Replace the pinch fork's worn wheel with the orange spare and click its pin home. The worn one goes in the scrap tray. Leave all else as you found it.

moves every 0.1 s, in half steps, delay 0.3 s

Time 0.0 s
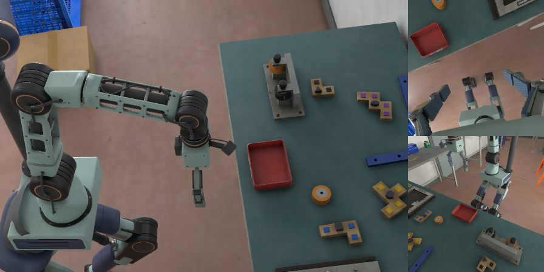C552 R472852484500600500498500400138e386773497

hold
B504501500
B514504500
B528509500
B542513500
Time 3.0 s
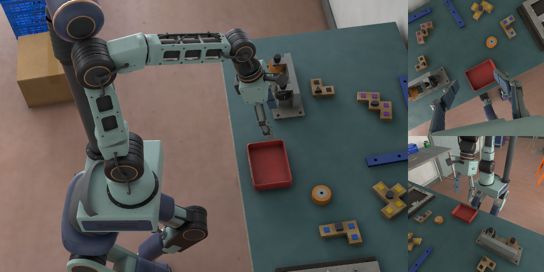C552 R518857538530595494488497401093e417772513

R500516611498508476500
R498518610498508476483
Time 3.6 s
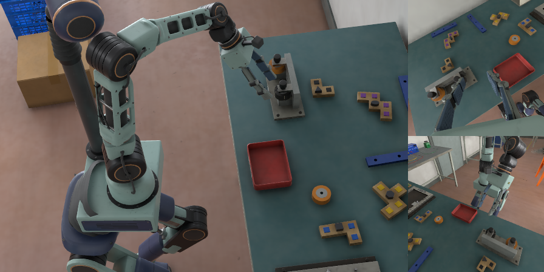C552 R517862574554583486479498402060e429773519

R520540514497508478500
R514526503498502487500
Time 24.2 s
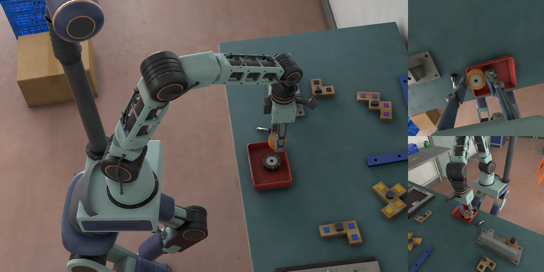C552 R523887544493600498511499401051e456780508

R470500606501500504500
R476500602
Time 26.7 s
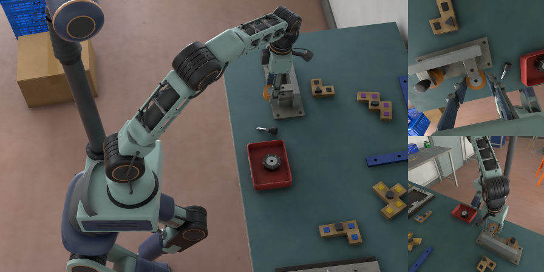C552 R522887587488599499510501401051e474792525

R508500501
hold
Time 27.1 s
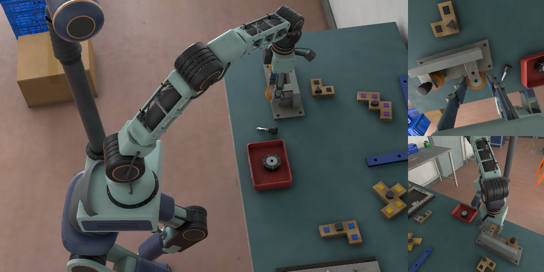C552 R524887587488599500511501401051e475793526

hold
hold
R498500499
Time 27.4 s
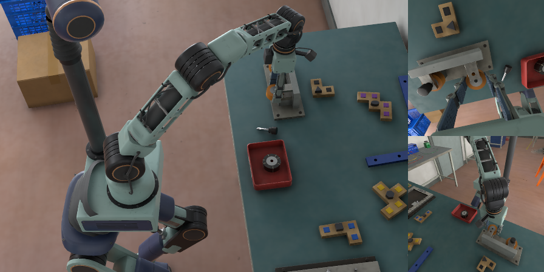C552 R524887587488599500511501401051e475793526

hold
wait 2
R504502499499500496500
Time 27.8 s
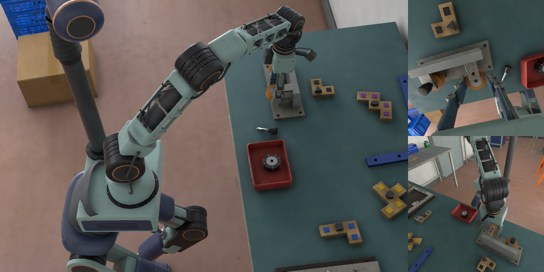C552 R524887587488599500511501401051e475793526

R508502501501500492500
R510502502501500492500
R511500500501500492500
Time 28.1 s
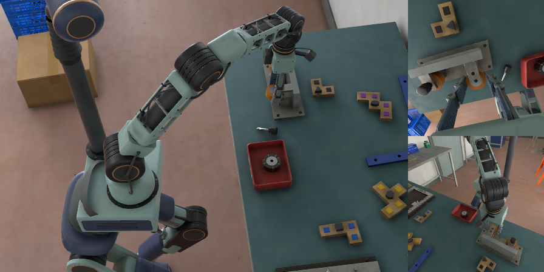C552 R524887587488599499511501401051e475793526

R513500500501500492500
R515500501501500492500
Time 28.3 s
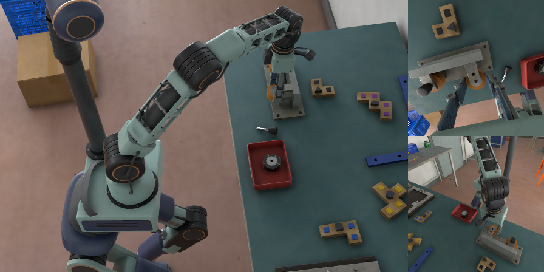C552 R525887587491600500511501401051e474792526

R518500502
R516500502
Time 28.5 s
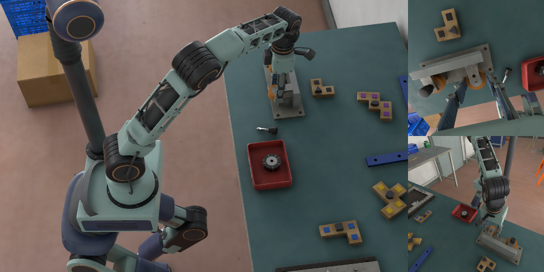C552 R526887587494600500511501401051e473792526

R510500502
R504500501500500500511
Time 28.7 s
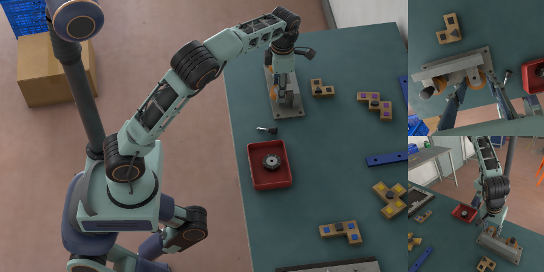C552 R528887587497600500511501401051e473791526

hold
hold
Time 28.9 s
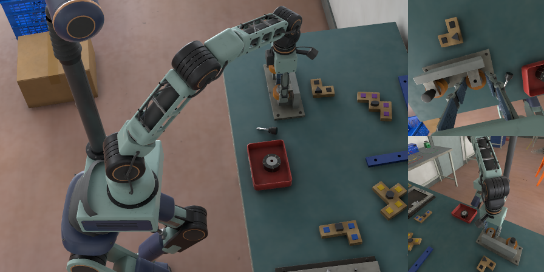C552 R530887587498600500511501401051e474792526

hold
hold
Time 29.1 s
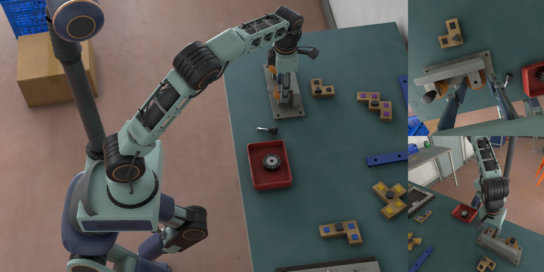C552 R530887588498600500511501401051e474792526

hold
R500480500
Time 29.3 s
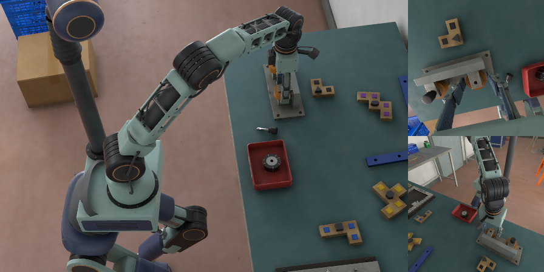C552 R530887588498600500511501401062e474792526

R501456498
R500442489499502502500
R499444474499506508495
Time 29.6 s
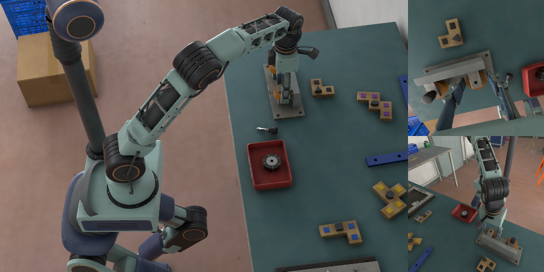C552 R530887588498600500511501401062e474792526

R498466454500514517500
R499490440502520524492
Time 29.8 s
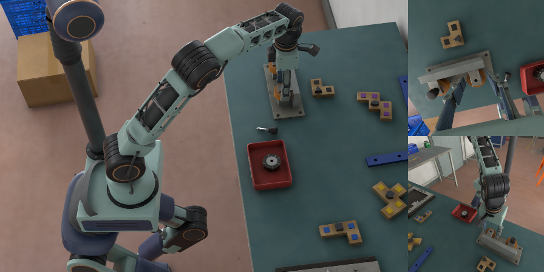C552 R530882587498600500511501401062e473791526

R498504431502522529500
R498506431500520528497
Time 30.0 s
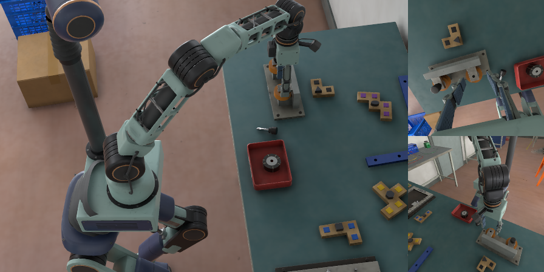C552 R530876585495600500509501400062e471790525

R497510433500520528500e529522466
R499514440501520526497e531526467
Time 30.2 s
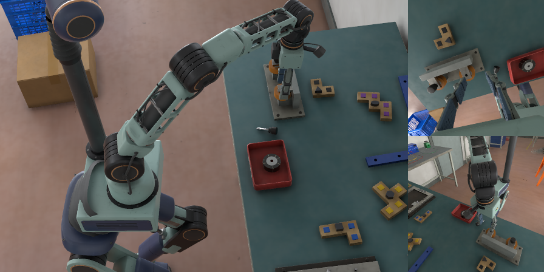C552 R530875579487599502501502400053e473791522

R498530448501520526500
R498544459503520527500
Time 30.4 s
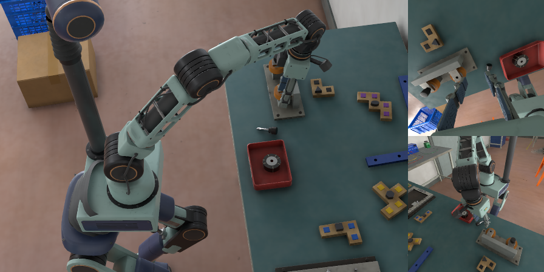C552 R529875571477597504493502400050e475792519

R499558474504518523500
R498564487504516518500
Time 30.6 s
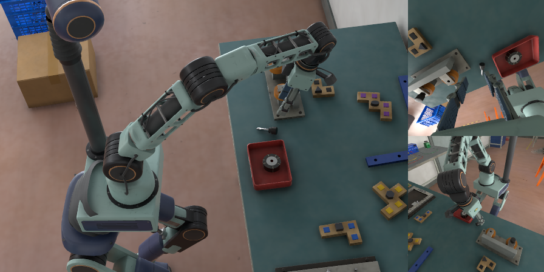C552 R529877564468594506485502401047e479795515

R499550497502510513500
R501530498502506507497
